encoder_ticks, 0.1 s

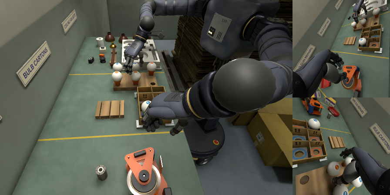R joints 84 31 -87 102 -121 64 -133, 563 -24 132, 0 0 -100, 86 50 0, 78, tips 15 1 124, 24 93 125, 6 93 126, -10 40 66, -21 39 60. L joints 89 48 -58 38 100 -95 -66, 629 448 252, 0 0 -100, -50 86 0, 27, tips 15 -26 124, 21 -68 125, 4 -68 125, -13 -68 122, -27 -71 109. Torso joints 704. Camera 774 657 574, -28 -68 -67, -94 35 4
3002,2400,1058,3213,666,2773,537,78,15,1,124,24,93,125,6,93,126,-10,40,66,-21,39,60,3058,2590,1390,2482,3181,967,1293,27,15,-26,124,21,-68,125,4,-68,125,-13,-68,122,-27,-71,109,704

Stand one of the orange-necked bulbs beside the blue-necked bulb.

2997,2399,1054,3211,660,2768,539,68,15,6,124,24,88,125,6,88,126,-10,40,66,-21,39,60,3058,2589,1390,2480,3181,967,1292,26,15,-26,124,21,-68,125,4,-68,125,-13,-68,122,-27,-71,109,704
